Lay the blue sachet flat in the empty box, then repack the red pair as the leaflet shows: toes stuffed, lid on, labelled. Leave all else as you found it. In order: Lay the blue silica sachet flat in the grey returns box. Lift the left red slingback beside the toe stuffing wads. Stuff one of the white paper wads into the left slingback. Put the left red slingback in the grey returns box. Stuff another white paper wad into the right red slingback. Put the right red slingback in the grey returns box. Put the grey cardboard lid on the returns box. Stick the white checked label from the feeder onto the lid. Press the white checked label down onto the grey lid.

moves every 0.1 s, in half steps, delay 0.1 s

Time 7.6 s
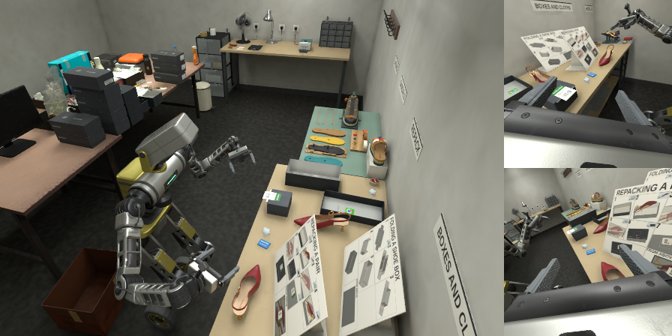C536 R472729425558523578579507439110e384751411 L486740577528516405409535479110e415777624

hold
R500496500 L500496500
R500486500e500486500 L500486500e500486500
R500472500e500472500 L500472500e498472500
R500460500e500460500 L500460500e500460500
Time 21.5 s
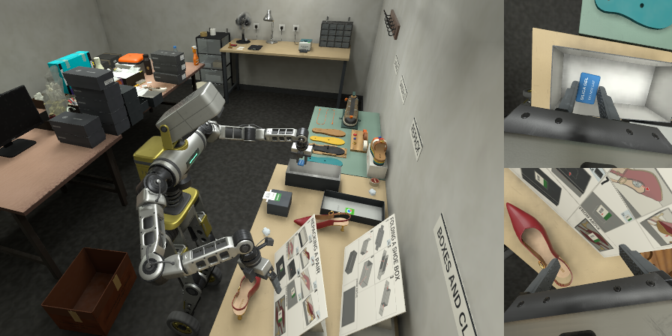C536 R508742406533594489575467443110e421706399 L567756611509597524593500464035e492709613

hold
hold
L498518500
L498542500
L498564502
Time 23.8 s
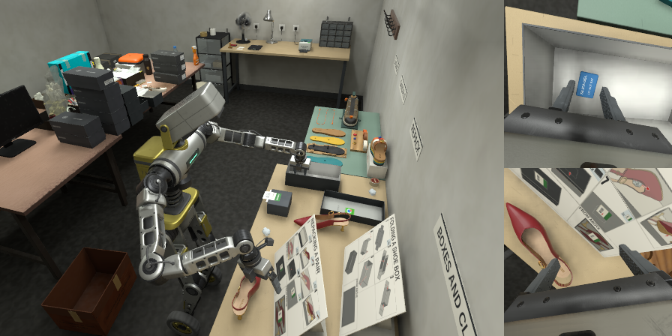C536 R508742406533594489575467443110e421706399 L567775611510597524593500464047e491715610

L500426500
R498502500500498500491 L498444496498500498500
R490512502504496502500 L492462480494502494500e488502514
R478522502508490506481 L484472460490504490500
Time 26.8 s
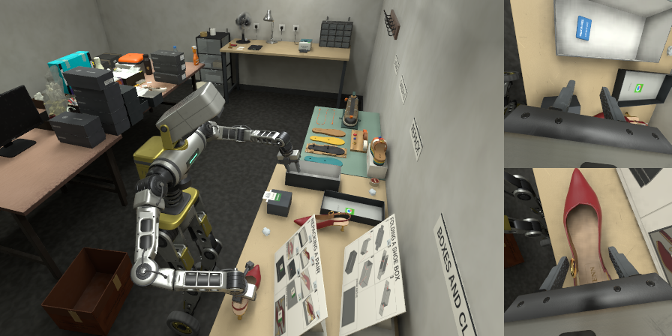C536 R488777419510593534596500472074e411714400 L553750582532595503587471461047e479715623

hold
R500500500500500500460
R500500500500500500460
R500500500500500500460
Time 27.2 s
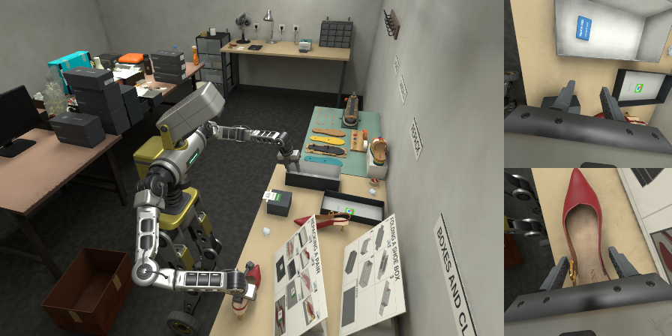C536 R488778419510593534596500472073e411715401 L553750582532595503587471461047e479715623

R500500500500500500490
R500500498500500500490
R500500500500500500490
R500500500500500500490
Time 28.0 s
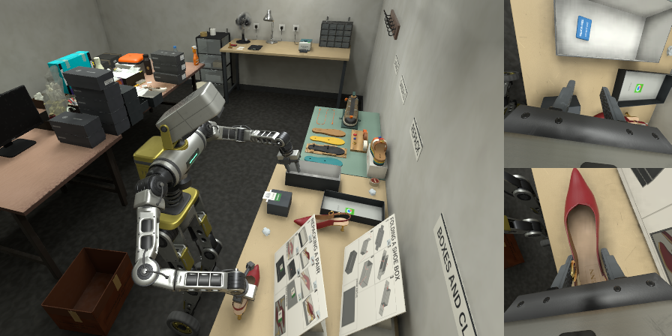C536 R488778419509593534596501472048e412715401 L553750582532595503587471461047e479715623

hold
R500478500
R500454500
R504432502500498498500 L498500502
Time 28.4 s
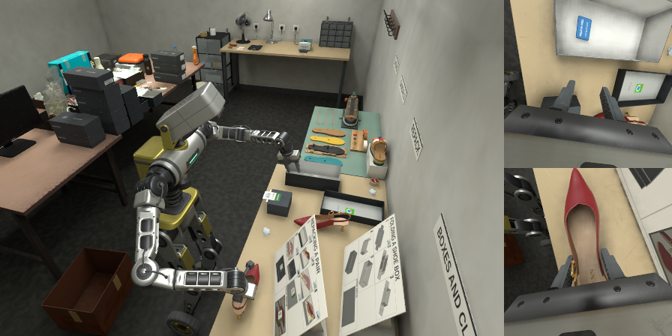C536 R488775419510594534596500472048e411714400 L553750582532595503587471461047e479715623

R508424508498496496500 L498500508500500500503
R524418530494492492500 L498502530502502500500
R540420556490488488500 L498506556504504500503
R554426578488486486500 L497508590506506502500
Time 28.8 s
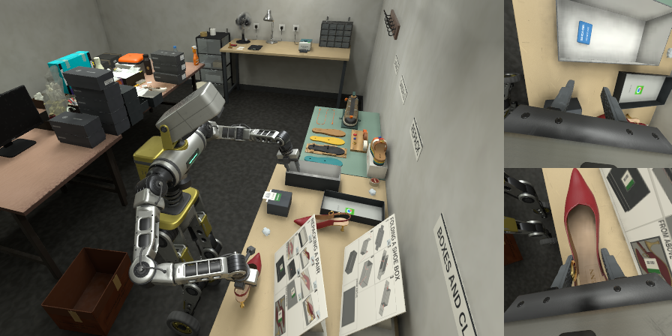C536 R492759423512594531597495476048e412709398 L552750586532595504587472459053e478715625

R561432588486484486500 L497508614510508502503
R561438592486484486500 L495508628512508504500
R557444590486486486500 L493508632514510504500
R555448588486486488500 L491506636518514506500
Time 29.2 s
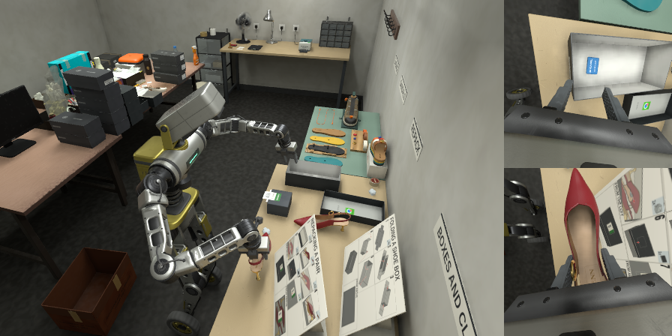C536 R504745442519596522598483489048e427711402 L552752611531595509585477453056e470706635

R553450590486484488500 L489506634522516508500
R553454588486484488500 L489506628524516508500
R548460582488486490500e578490556 L487506616524518508500
R538474568490490492500 L489504592520514508500
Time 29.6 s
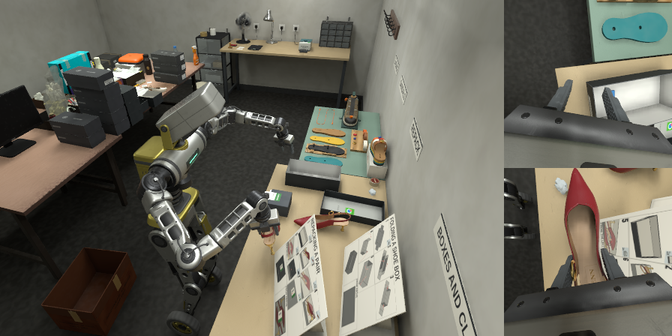C536 R516734461525596513597475502048e446709412 L549754639527594521579490440056e464694641

R528488552492492494500 L492502566514508506500
R516496526496496496500 L496502534506504504500
R504498508
hold
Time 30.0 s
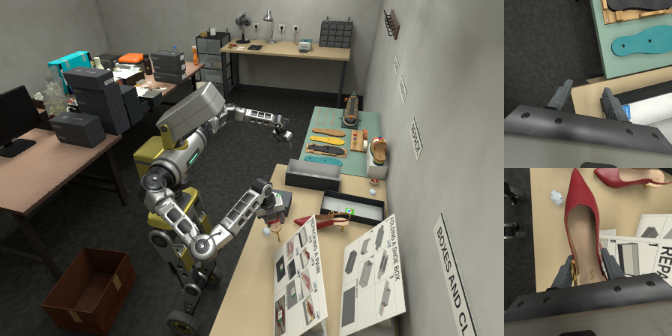C536 R521732470527596509596472508048e456707420 L548754651525593526576498435056e463691642

hold
L500500500
B500500504
B499500512
B499500521
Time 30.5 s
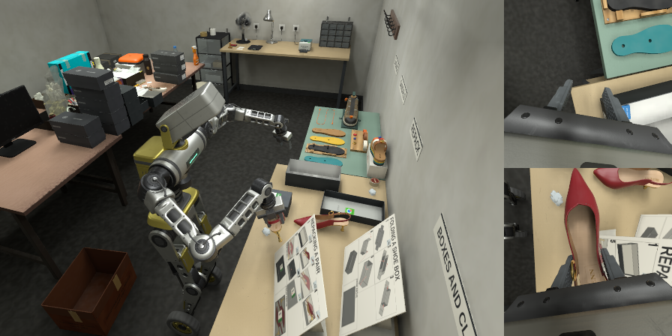C536 R521732470528596510596472508048e456708420 L547754652525593527576498435056e463691642

L498500502 B500500529
R500500502 B501500536
B500500544
R500498502 L498500502 B500500551
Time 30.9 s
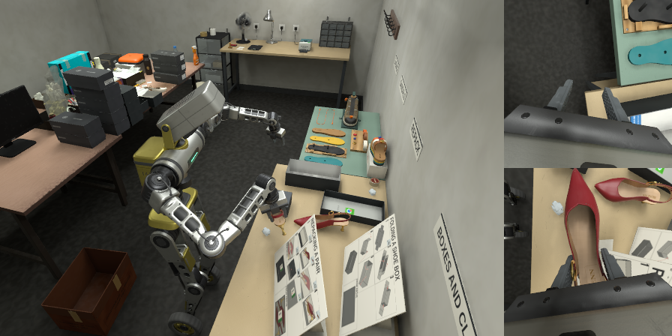C536 R525732480527596512595472516048e465708425 L536754663523593529581498442056e453691646

B500500558
R500498502 B500500564
B500500569
R500498502500498498500 B500500573
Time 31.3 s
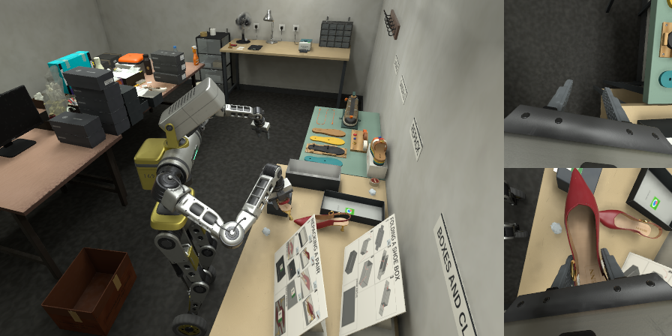C536 R531732500524596516590472532048e481708436 L510754683518593532590498456056e431690652

L498500500 B500500577
B500500580
L498500500 B500500581
B500500582
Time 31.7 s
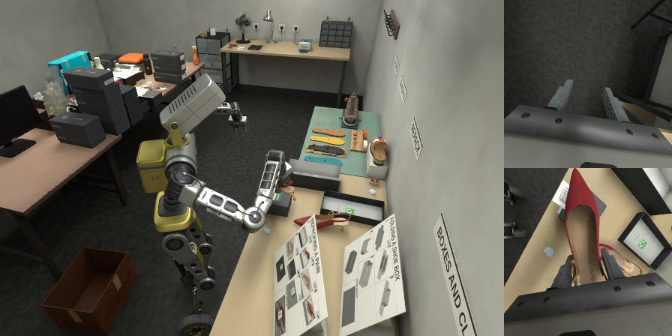C536 R533732529520596522580471553048e499708455 L471754702510593535598498478056e401690654

B500500583
B500500582
B500500580
B500500578
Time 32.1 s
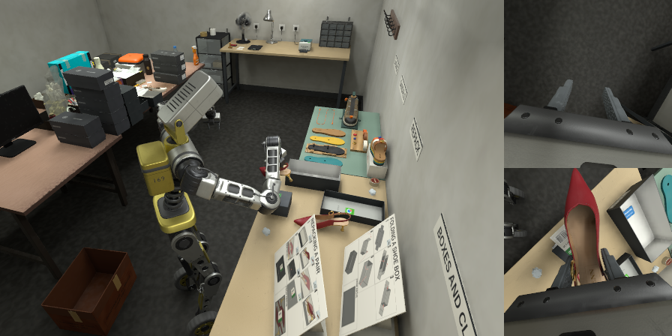C536 R528732560514596526565471571048e513708480 L425754712501593536600498503056e368690648

L500500500 B500500574
B500500570
B500500565
B500500560
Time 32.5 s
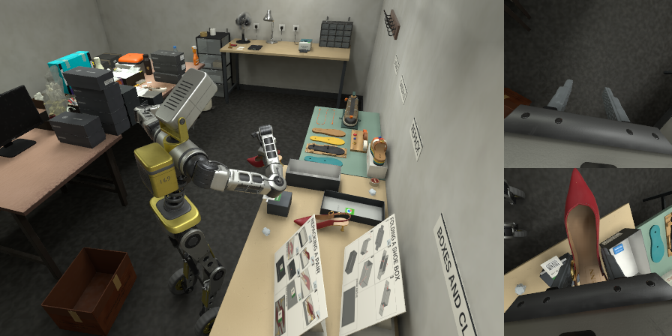C536 R516732586508596528547471583048e520708504 L382754711493593536597498525056e341690636

B500500553
R500498498 L502500500 B500500546
B500500539
B500500531
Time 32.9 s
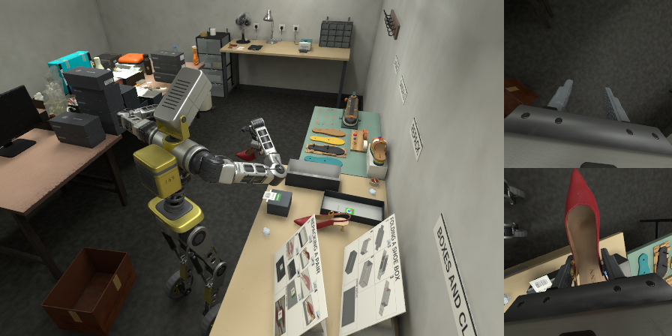C536 R504732603503596529533471590048e522708523 L351754704487593534591498541056e324690623

B500500523
R502500498 L502500500 B500500515
L504500500
B505500501
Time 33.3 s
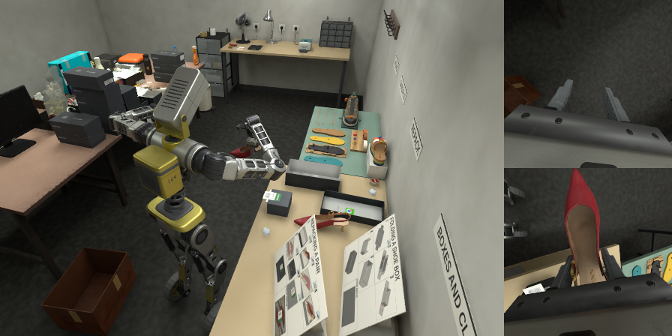C536 R498732610501596530526471592048e522708531 L338754699484593533588498548056e317691617

B514500499
R502500502500502502500 B525500500
B535500500
B545500500
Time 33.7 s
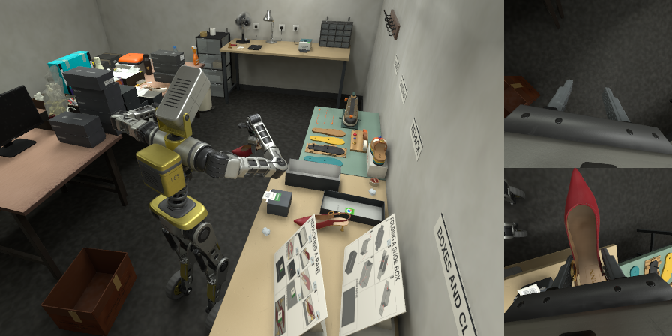C536 R502732614501595530526471592048e525708536 L342754704484593533588498548056e320691621

L500500502 B553500500
B559500500
B563500500
B566500499
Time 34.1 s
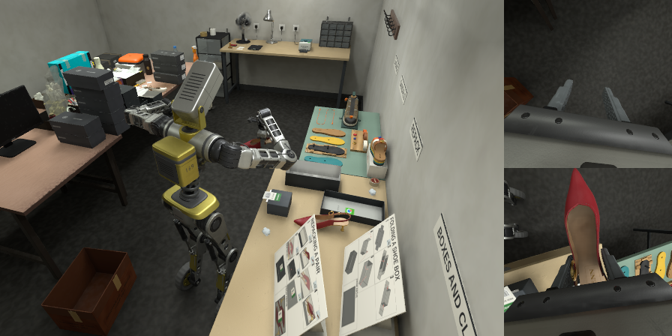C536 R515732632501595530527471592048e539708553 L355754721484593533588498548056e334691639

B567500499
B566500500
B563500500
B559500500
